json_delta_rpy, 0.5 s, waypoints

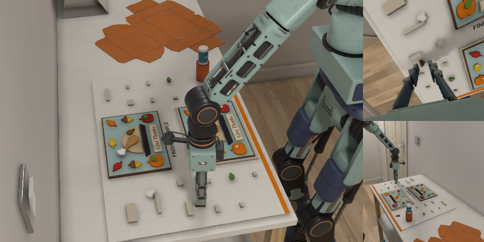R 506 258 52, -1 0 -100, -18 -98 0, 31. Base. Camera 711 1060 1018, -14 -74 -66, -98 20 -1

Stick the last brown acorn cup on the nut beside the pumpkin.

{"arm": {"position": {"x": 1.1, "y": 0.6, "z": -16.6}, "rotation": {"roll": 0.1, "pitch": 0.0, "yaw": 0.1}}, "base": {"forward": -0.1, "left": -0.1, "turn_left": 0.0}}
